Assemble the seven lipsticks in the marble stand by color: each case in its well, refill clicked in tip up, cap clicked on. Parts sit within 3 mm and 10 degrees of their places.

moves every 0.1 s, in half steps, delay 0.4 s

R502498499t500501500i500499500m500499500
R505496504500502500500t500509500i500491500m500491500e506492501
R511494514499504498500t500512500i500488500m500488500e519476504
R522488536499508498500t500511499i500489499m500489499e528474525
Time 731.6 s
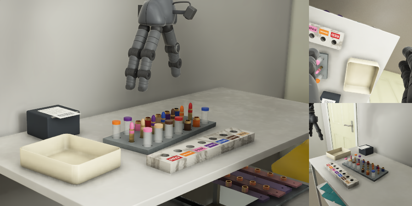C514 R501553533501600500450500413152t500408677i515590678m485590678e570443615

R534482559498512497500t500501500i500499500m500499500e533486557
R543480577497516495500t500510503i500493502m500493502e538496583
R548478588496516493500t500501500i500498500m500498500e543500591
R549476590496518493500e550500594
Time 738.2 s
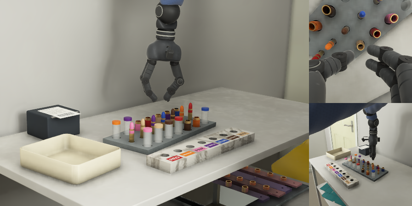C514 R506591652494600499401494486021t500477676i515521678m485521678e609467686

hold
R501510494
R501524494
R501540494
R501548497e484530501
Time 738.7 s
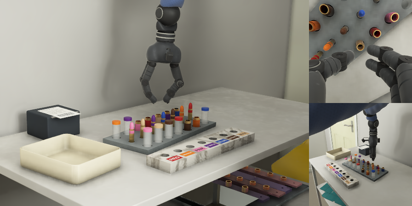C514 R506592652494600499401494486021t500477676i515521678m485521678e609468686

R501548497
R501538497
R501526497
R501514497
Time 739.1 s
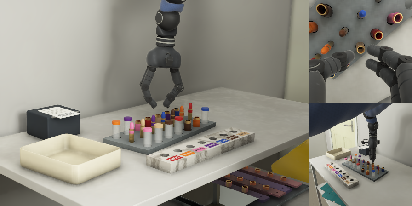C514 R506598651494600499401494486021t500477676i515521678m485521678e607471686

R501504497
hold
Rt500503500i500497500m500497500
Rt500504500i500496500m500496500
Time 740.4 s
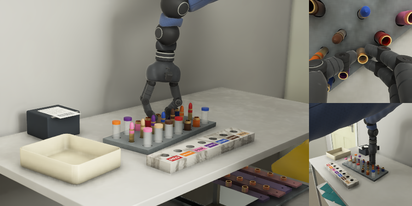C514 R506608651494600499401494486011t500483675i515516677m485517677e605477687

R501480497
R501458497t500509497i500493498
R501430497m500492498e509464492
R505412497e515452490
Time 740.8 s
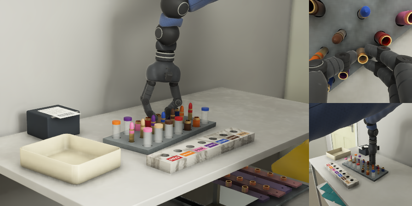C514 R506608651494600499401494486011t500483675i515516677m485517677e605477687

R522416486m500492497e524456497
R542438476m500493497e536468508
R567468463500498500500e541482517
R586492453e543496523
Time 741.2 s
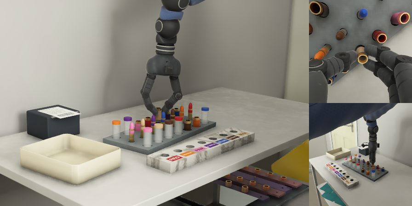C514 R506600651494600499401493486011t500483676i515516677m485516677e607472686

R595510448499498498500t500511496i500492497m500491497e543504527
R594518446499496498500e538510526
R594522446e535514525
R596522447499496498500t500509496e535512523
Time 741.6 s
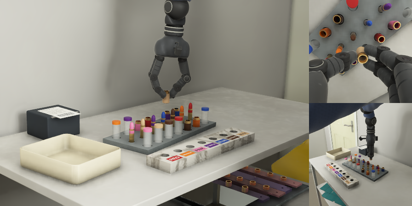C514 R514587647493600499401493486011t500483676i515516677m485516677e615464688

R596522447e532512520
R595522448499498498500e529512520
R590522451499498498500t500509497i500493498m500492498e523512518
R585522454499496498500e518514514
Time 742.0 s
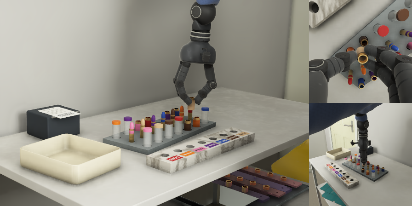C514 R534590636493600499402493484010t500483676i515516677m485516678e624464693

R560520465e509516511
R536520478e504516510
R514512489t500508497i500494498m500493497
R506504494t500507497i500495498m500494497
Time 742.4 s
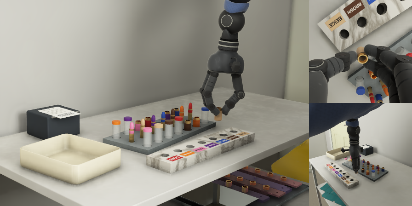C514 R553595626493600499402493482010t500483676i515516677m485516678e629466696

Rt500506498m500495498
Ri500496499
Ri500495498
R501502502
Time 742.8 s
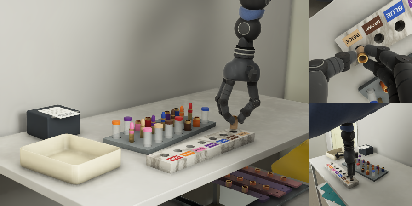C514 R562600621493600499402493481011t500483676i515516678m485516678e630468697

R501508502
R503510501
R502508499t500504498i500498499m500497498
R501512497
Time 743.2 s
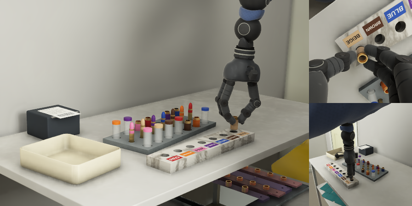C514 R563600621493600499402493481011t500482676i515516678m485516678e630468697

R501518497t500503499m500497499
R501516497t500501500i500499500m500499500
R501510497t500499500i500501500m500500501
R499502498t500498500i500502500m500502500
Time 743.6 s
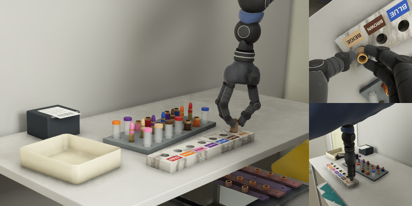C514 R563602621493600499402493481011t500482676i515516677m485516678e630469698

R498498497t500497500i500503500m500503500
R495498496t500495500i500504500m500504500
R495498496t500492500i500507500m500507500
R496498498t500492500m500505500
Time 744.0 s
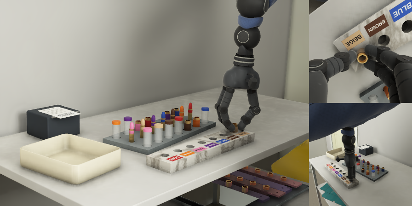C514 R563605621493600499402493481013t500481676i515517678m485518678e628472698

R496496498t500493501
R496484498501494502500t500494501
R494470499501486502500e517480501
R489466502500476500500t500501500
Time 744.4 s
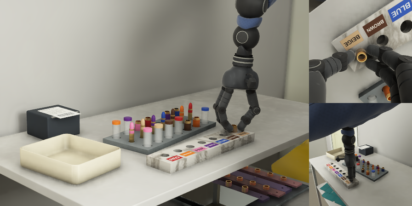C514 R562606621493600499402493481022t500477676i515521678m485522678e627472698

R483470506500468500500t500503500
R476476508500462500500
R475482509500462500500t500504500i500497500m500496500
R475486509500462500500t500501500i500501500m500499500e500492496
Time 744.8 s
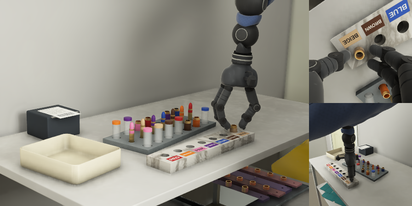C514 R561603621493600499403493476033t500470677i515525678m485525678e628470697

R476488508502462499500t500507498i500495499m500495499
R478488507503464501500t500503500i500497500m500498500
R478488507500464500500t500506498i500496499m500496499
R476488508500462500500t500511496i500492497m500490497
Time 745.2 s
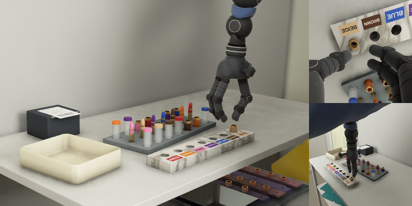C514 R556598623494600496412493452029t500473677i515525678m485524678e630467697

R478490507500462500500t500501500i500499500m500499500
R478492507501462502500t500503499i500497499m500497499e493492493
R478492507501462502500t500493503i500504502m500506502
R478492507501462502500i500503502
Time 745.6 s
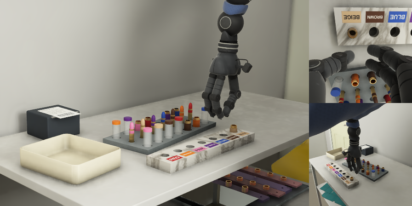C514 R551596625495600495429493430020t500478676i515521677m485521678e629465696

R478494507502464499500
R478494507502464499500
R478492507500462500500
R478490507501462502500e489490490
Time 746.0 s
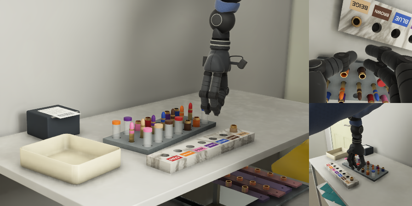C514 R547594627497600494451493413013t500482675i515518676m485517677e627463694

R478490507501464502500e486486485
R476492508503464501500
R475494509502462499500
R475492509500462500500
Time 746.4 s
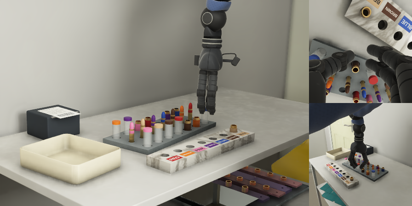C514 R542594629499600493477493403021t500477676i515521678m485521678e624462692

R475490509501464502500
R475490509501464502500
R472492508501464502500
R472500508501468502500e478510490
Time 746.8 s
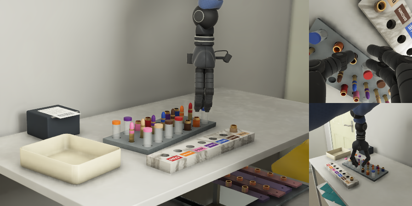C514 R537592631501600494504494400021t500477676i515521678m485521678e620459689

R476506508502472499500e478528502
R486506504502484499500e485528507
R496500500500494500500
R501496497
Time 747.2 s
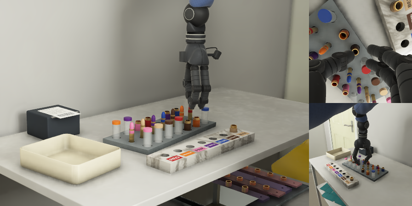C514 R531591634502600494531493405021t500477676i515521678m485521678e617458686

hold
hold
hold
R501510497
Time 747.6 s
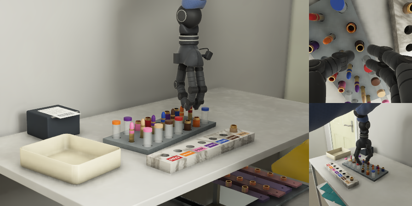C514 R528593635503600494543493410021t500477676i515521678m485521678e614461686

R501524497
R501542497
R501550497
R501548497
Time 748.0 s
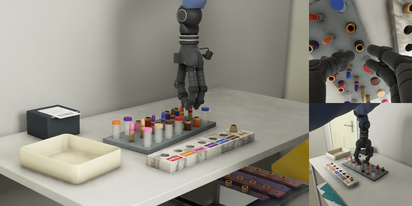C514 R528592635503600494543494410021t500477676i515521678m485521678e614461686

R501540497e488524503
R501526497
R501514497
hold
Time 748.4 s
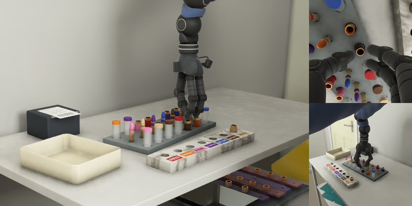C514 R528601635503600494543493410021t500477676i515521678m485521678e612466687

hold
Rt500504500i500495500m500496500
Rt500505500m500495500
R501498497m500495500
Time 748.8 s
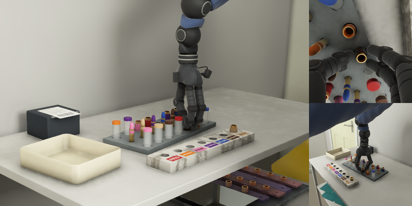C514 R528607635503600494543493410021t500477676i515521678m485521678e610470687

Rt500503499i500497499m500498499
Rt500507497i500494498m500495498
Rt500512495i500491496m500492496
Rt500510496m500492497
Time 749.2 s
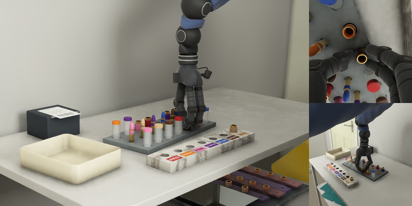C514 R528608635503600494543494410016t500480677i515518678m485519678e610470687

Rt500510496i500491497m500492497
Rt500511496i500491497m500492498
hold
R501494497
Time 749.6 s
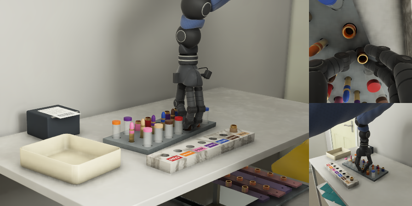C514 R528608635503600494543494410011t500483676i515516678m485516677e610470687

R501482497
R502470496
R512458490501504502500t500509496i500492497m500493497
R522456479500508500500t500508497
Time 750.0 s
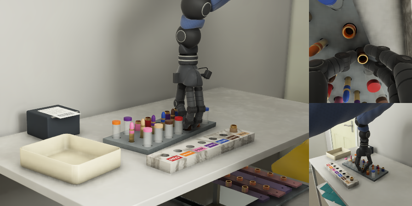C514 R528608635503600494543494410010t500483676i515516678m485516677e610470687

R541464460500516500500m500494498e520484506
R558478445499522498500i500493498e521492511
R568490436499528498500e520502513
R570496435499528498500e518506514
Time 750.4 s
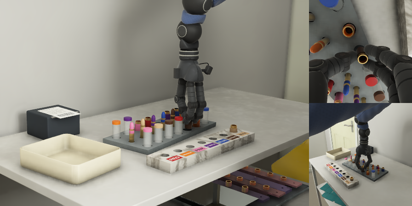C514 R528603634502600494542494409010t500483676i515516678m485516678e612467688

R568500439499526498500e516506514
R559500444497522499500t500508497e511508510
R544506458497514499500
R526510474499508498500t500507497
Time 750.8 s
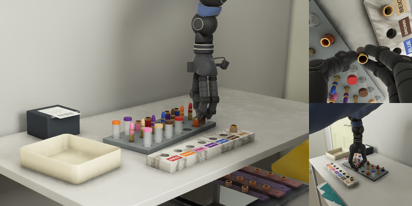C514 R539598624501600494528494404011t500483676i515516678m485516678e616465689

R511508488m500495498
hold
hold
hold
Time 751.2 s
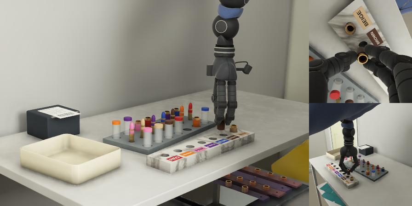C514 R551599613500600493513493401011t500483676i515516678m485516678e618466690

R500504500
R500510500
R500512500
R501510497
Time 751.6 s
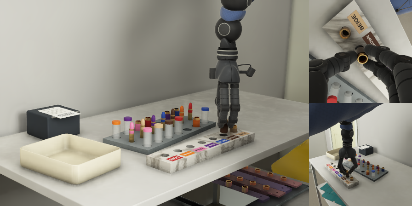C514 R553600612501600493511493401011t500483676i515516678m485516677e618466690

R501512497
R501516497t500506498i500495498
R502514499t500502499i500498499m500498499
R502510499t500499500i500501500m500501500
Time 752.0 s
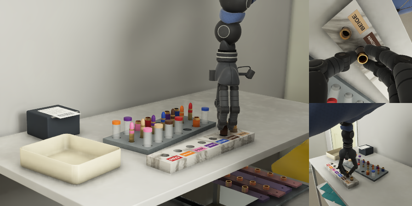C514 R553602613501600493511493401011t500483676i515516678m485516677e617468691

R502504496t500498500i500502500m500502500
R501500494t500497500i500503500m500503500
R502500492t500495500i500504500m500504500
R502500492t500492501i500508500m500507500
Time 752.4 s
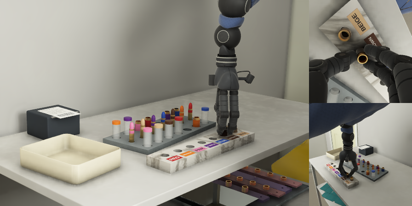C514 R553605612501600493511493401011t500482676i515516678m485516677e616470691

R502500492t500491501i500506500
R501496494t500491501
R500484500t500492502
R495468508t500494501e519482504
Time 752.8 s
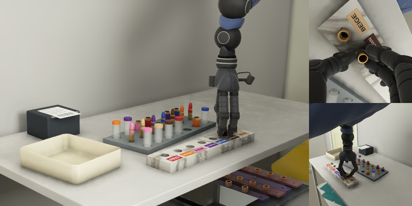C514 R553606612501600493511493401017t500479675i515519678m485519678e615471691

R482458532t500501500e530476507
R468456558t500504500e540480515
R457468581e538494519
R450478590500502500500t500504500i500496500m500497500e531500516
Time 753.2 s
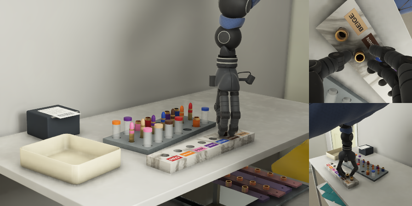C514 R553605611501600493511493401032t500470676i515525678m485525678e615470691

R450484593500502500500t500501500i500499500m500500501e526502515
R450484593500500500500t500507498i500494499m500495499e519504512
R451484595t500504500i500498500m500498500e509504506
R450486593t500506498i500495499m500495499e505504504
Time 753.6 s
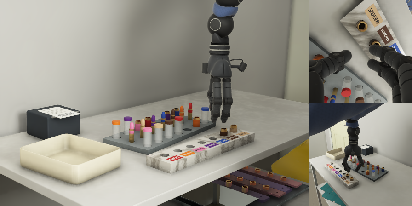C514 R547597623501600493511493401030t500472677i515525678m485525678e622466693

R450486593501502502500t500500501i500500501m500500501e498504501
R450486593e494510501
R452484589i500502500e492532510
R457490581500500500500i500501500e486536508
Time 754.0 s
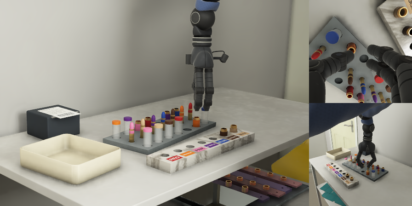C514 R536594643501600491510491401021t500477676i515521678m485522677e626466695

R469498560
R480506536
R491504513
hold
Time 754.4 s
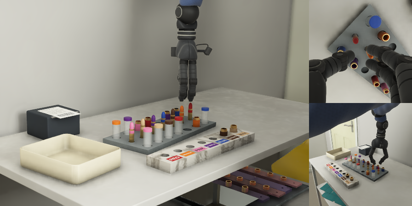C514 R526592664501600490510490401021t500477677i515521678m485521678e626469696

hold
hold
R501510494
R503526493
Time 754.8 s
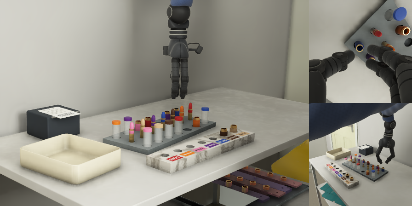C514 R521593673501599490510489401022t500477677i515521678m485522678e624472696

R502540496
R501548497
R501546497
R502540496
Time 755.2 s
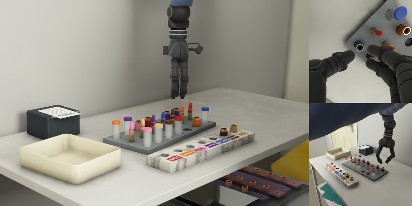C514 R521593673501599490510490401022t500477677i515521678m485522678e623472696

R502526496
R501512497
R501502497
R501500497
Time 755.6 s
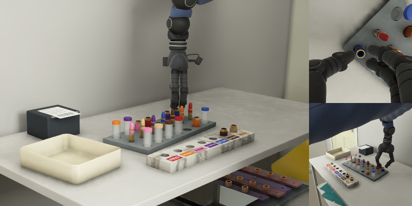C514 R521603673501599490510490401022t500477677i515521678m485522678e622478697

Rt500505500i500495500m500495500e496498498
Rm500494500
Rt500501500i500499500m500498500
Rt500505498i500496498m500496498
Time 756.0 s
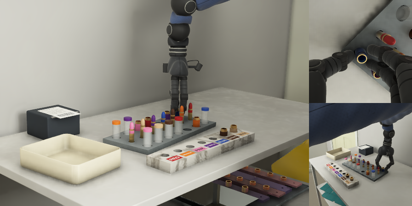C514 R521607673501600490510490401022t500477677i515521678m485522678e621480698

Rt500507497i500495498m500495498
Rt500506498i500497499m500496499
Ri500497499m500496498
Rt500506498i500496499m500494498
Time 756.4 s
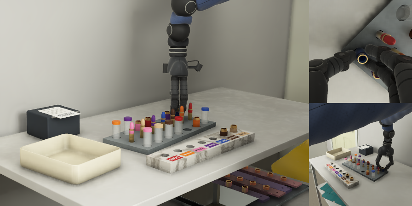C514 R521608672501600490510490401015t500480677i515518678m485518679e621479697

R501494497t500508497i500495498
R501480497
R501460497i500495498m500494498
R501432497
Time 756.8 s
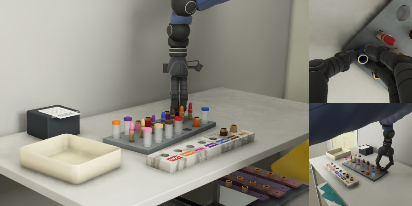C514 R521608672501600490510490401012t500482676i515517677m485518678e621479697

R501414494
R508418479e512458490
R514434458
R523462431500502500500
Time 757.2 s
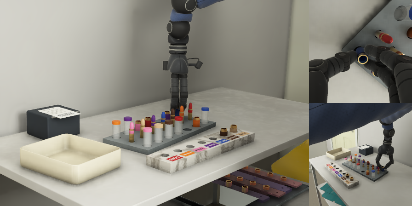C514 R521604673501600490510490401011t500483676i515516677m485517678e622478697

R531486410499504498500
R533506399
R534514396499502498500t500508497i500494498m500493498e490508499
R534518396499504498500t500510496i500493498m500492497e486508497
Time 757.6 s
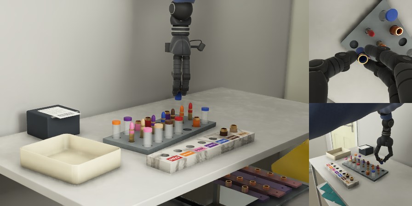C514 R523588668500600490510490401011t500483676i515516677m485517678e625469696

R533518399497504499500t500511496m500491497e483512496
R533518399497504499500e478514495
R536518399t500510496e475514494
R534518401498502501500t500508497i500494498m500493498e469516489
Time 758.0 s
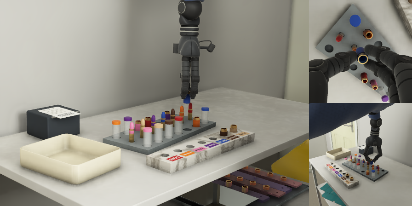C514 R529588649500600491508491401011t500483676i515516677m485517678e625469695

R533518399497504499500t500506498i500495499m500494499e465516486
R532518404e464514485
R529516411i500495498m500494498
R522518437t500505498i500496498m500495498
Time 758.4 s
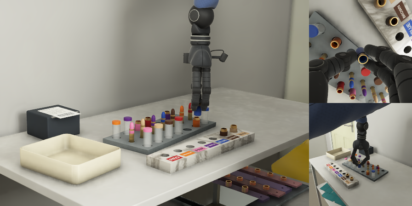C514 R536593628500600490505490401010t500483676i515516677m485517678e620470694

R513518461t500504498i500497498m500496498
R507512481498502501500i500498499
Rm500497499
Rt500506498i500496499m500496499
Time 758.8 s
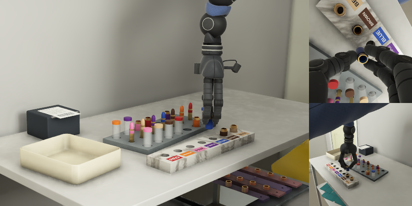C514 R542597608500599490503490401011t500483676i515516678m485517678e612472690

Rt500507498i500495499m500495499
Rm500494498
R499502498
R500508500t500506498m500495498
